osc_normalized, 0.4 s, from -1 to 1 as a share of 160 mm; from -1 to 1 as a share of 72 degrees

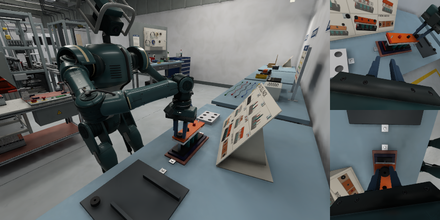R 525 -145 102, 0 0 -100, -100 -7 0, 24. L 460 126 123, 55 -59 -60, -61 -77 19, 28. Base. Camera 713 -645 428, -42 82 -38, 89 46 1

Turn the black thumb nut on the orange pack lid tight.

[-0.001, 0.000, 0.000, 0.002, -0.006, 0.000, 0.29, 0.000, 0.000, 0.000, 0.000, 0.000, 0.000, 0.49, 0.000, 0.000, 0.000]
